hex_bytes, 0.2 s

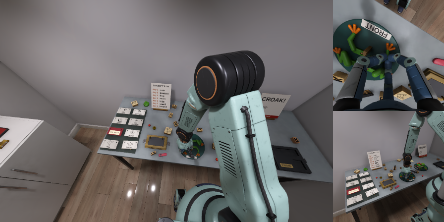R 117 738 252, 10 99 -3, -98 10 18, 2, tips 0 -12 146, 6 3 145, -8 4 146. Base. Camera 768, 0 79 61, 100 0 0

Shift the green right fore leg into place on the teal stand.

7F97F3802800800800FFF800800800800800800800800800800800800
